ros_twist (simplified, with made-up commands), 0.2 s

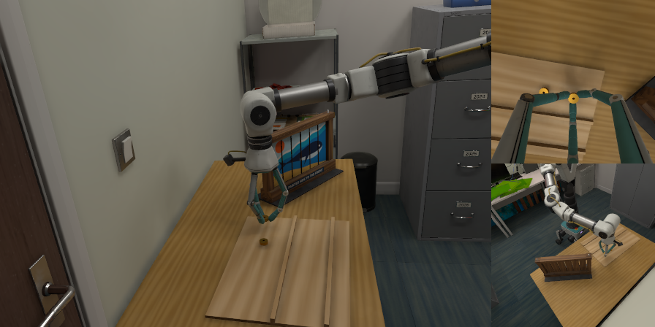R 669 -364 45, 0 0 -100, -55 -83 0, 16, tips 0 -14 198, 13 8 199, -12 7 199. Base. Camera 679 574 595, 3 -92 -38, -100 0 -8

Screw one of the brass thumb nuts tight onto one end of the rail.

twist: {linear: {x: -0.109, y: -0.100, z: 0.133}, angular: {x: 0.00, y: 0.00, z: 0.00}}
gripper: {position: 0.001}
thumb: {thumb_x: 0.000, thumb_y: 0.000, thumb_z: 0.000}
index: {index_x: 0.000, index_y: 0.000, index_z: 0.000}
middle: {middle_x: 0.000, middle_y: 0.000, middle_z: 0.000}
cmd_vel: {linear: {x: 0.000, y: 0.000}, angular: {z: 0.00}}
